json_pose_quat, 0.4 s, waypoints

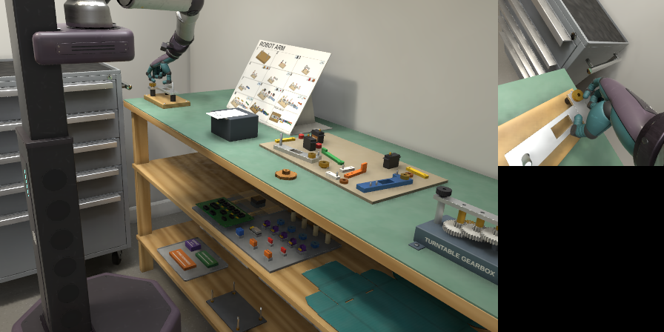R 451 484 917, -1 1 -100, -51 86 1, 23, tips 17 21 107, 16 75 107, 6 44 74, -10 40 66, -22 39 60. Base. Camera -314 -1316 1301, 53 77 -36, 83 -55 4
{"arm": {"position": [0.451, 0.484, 0.917], "rotation": [0.003, 0.267, -0.964, -0.005], "gripper": 0.023, "thumb": [0.017, 0.021, 0.107], "index": [0.016, 0.075, 0.107], "middle": [0.006, 0.044, 0.074], "ring": [-0.010, 0.040, 0.066], "little": [-0.022, 0.039, 0.060]}, "base": [0.000, 0.000, 0.000]}

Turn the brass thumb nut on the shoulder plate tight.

{"arm": {"position": [0.435, 0.461, 0.911], "rotation": [0.001, 0.265, -0.964, 0.000], "gripper": 0.024, "index": [0.015, 0.075, 0.109], "middle": [0.006, 0.044, 0.073], "little": [-0.021, 0.039, 0.060]}}
